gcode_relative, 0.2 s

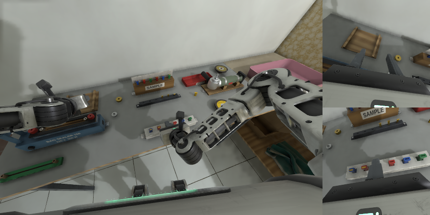R 364 -63 65, 78 17 -60, 21 -98 0, 0. L 473 329 155, 77 27 -57, 33 -94 0, 60. Base. Head -6 52. Camera 114 -8 516, 61 -6 -79, -10 -99 0

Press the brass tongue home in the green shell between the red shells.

T1 G91 G1 X-0.2 Y-0.6 Z-3.9 A0.0 B0.0 C0.0 S0.3
